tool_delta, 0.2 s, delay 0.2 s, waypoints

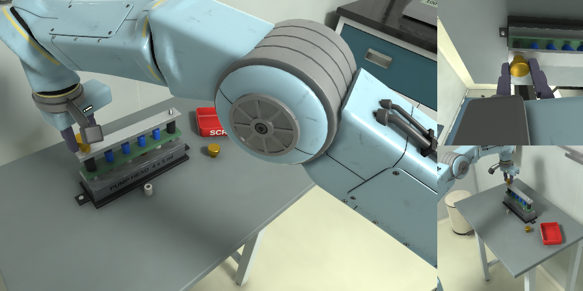R -213 378 377, 0 100 0, 55 0 84, 28. Camera 527, 6 69 72, 100 -8 0

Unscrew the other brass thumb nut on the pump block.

R488508498500500399490
